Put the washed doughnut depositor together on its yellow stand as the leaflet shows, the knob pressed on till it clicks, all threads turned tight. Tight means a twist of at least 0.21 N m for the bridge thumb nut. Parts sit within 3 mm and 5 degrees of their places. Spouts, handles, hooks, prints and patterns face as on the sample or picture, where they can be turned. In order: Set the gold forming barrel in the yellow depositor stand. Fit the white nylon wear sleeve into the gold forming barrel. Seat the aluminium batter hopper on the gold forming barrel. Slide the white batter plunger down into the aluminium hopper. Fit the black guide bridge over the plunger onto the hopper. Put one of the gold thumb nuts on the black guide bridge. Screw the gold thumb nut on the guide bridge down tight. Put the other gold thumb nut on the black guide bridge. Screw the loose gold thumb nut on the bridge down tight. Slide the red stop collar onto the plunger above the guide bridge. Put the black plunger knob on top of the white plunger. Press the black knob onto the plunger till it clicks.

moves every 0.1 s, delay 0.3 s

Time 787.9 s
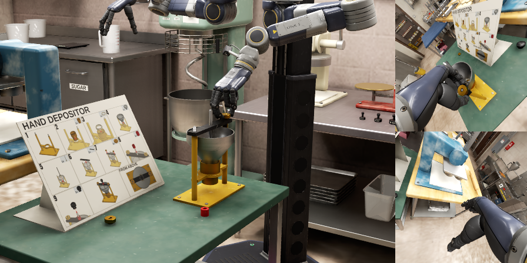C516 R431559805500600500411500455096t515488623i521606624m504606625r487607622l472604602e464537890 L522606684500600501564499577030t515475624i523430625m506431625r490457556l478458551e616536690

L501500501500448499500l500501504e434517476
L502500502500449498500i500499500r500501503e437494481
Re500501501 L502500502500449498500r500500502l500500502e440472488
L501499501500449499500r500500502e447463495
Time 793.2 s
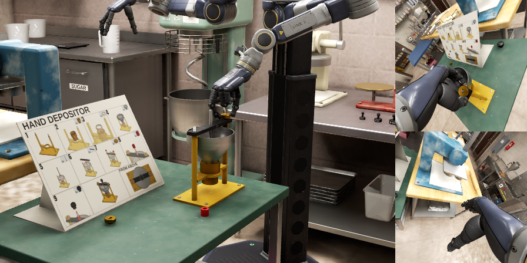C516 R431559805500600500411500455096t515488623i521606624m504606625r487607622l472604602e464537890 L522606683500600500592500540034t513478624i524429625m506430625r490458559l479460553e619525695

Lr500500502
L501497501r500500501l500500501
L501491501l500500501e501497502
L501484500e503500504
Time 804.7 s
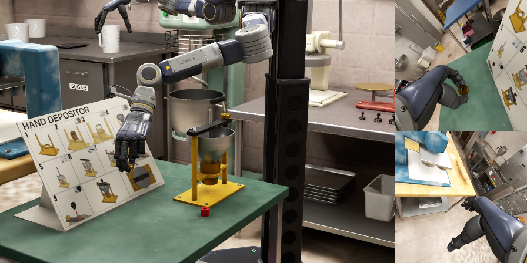C516 R424559818500600500403500475096t515488623i521606624m504606625r487607622l472604602e474537894 L458625621499600500527501596023t515471624i523433625m506433625r490457555l478458551e540552662

L518485512500483500500
L519485513500483500500
L519485514500483500500e502493500
L520486514500484499500e502491499
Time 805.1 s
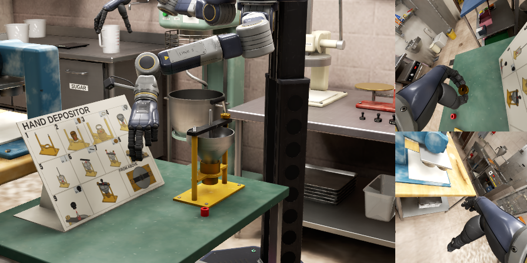C516 R424559818500600500403500475096t515488623i521606624m504606625r487607622l472604602e474537894 L464619625500600500502500600023t515471624i523433625m506433625r490457555l478458551e541549661

L520487514500485499500e503491499
L520487514501485500500
L519485514501485500500
L520488514500484499500
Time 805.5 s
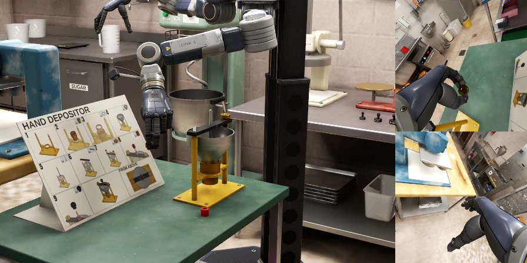C516 R424559818500600500403500475096t515488623i521606624m504606625r487607622l472604602e474537894 L472613631500600499477501597023t515471624i523433625m506433625r490457555l478458551e543545661

L518489512500483500500
L516489512500483500500
L516491511501483499500e497495500
L515492510501483500500e495488501
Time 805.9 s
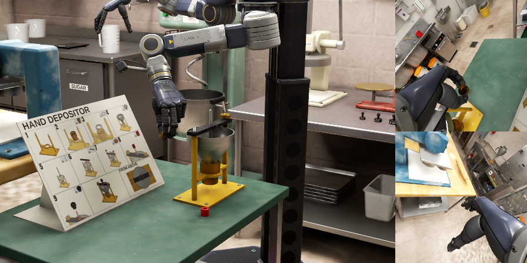C516 R424559818500600500403500475096t515488623i521606624m504606625r487607622l472604602e474538894 L481608637500600499454501589023t515471624i523433625m506434625r490457555l478458551e545544661

L514492510500482500500e496485501
L514492510500482500500e494485501
L517490512500487500500e501482501
L522488515500493500500e511472502
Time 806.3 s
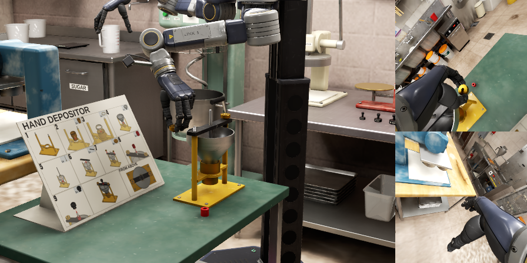C516 R424559818500600500403500475096t515488623i521606624m504606625r487607622l472604602e474537894 L487604641500600500433500574023t515471624i523433625m506434625r490457555l478458551e546541661

L524493517e514474503
L520496514501499500500e509478504
L512500509501499500500e503485503
L505500503
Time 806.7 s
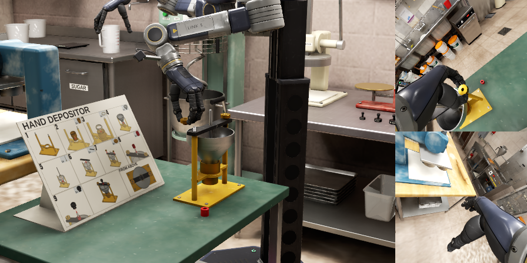C516 R424559818500600500403500475096t515488623i521606624m504606625r487607622l472604602e474537894 L495600646500600499421500562023t515471624i523433625m506434625r490457555l478458551e548532661

L501500501
hold
hold
L502502500e496497501
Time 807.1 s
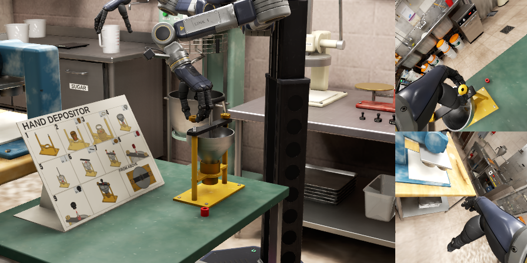C516 R424559818500600500403500475096t515488623i521606624m504606625r487607622l472604602e474537894 L499600649500600500421500561023t515471624i523433625m506434625r490457555l478458551e551526662

L501505499e494497501
L500505500
L501505501
L501505501
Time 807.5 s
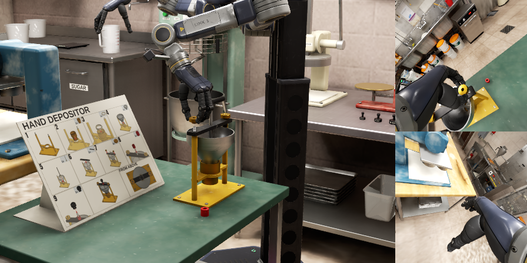C516 R424559818500600500403500475096t515488623i521606624m504606625r487607622l472604602e474537894 L499601649500600500421500561023t515471624i523433625m506434625r490457555l478458551e550525663

L501505500
L501505500e495499500
L501504501e494496501
L501502501
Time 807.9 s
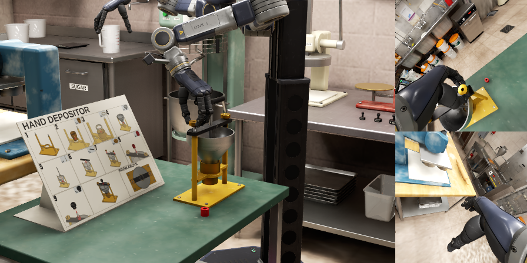C516 R424559818500600500403500475096t515488623i521606624m504606625r487607622l472604602e474537894 L499604649500600500421500561023t515471624i523433625m506434625r490457555l478458551e550526662

hold
L500499501500500500500
hold
L500500501500501500500t501488497i500507498r500500501
L501500501500507500500t502481494i499510497m499509497
